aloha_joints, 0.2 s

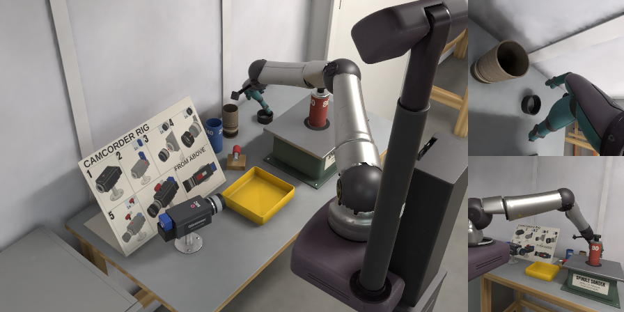R joints 50 76 44 52 94 -39 -156, 666 -431 99, -19 -35 -92, 93 -35 -6, 96, tips 15 -12 123, 23 104 125, 6 106 126, -10 40 66, -22 39 60. Torso joints 703. Camera -327 972 1298, 47 -60 -64, -78 -62 0
[0.870, 1.329, 0.775, 0.908, 1.643, -0.682, -2.731, 1.00, 0.015, -0.012, 0.123, 0.023, 0.104, 0.125, 0.006, 0.106, 0.126, -0.010, 0.040, 0.066, -0.022, 0.039, 0.060, 0.703]

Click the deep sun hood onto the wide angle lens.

[0.846, 1.399, 0.746, 0.814, 1.592, -0.609, -2.727, 1.00, 0.015, -0.012, 0.123, 0.024, 0.105, 0.125, 0.006, 0.106, 0.126, -0.010, 0.040, 0.067, -0.022, 0.039, 0.060, 0.703]
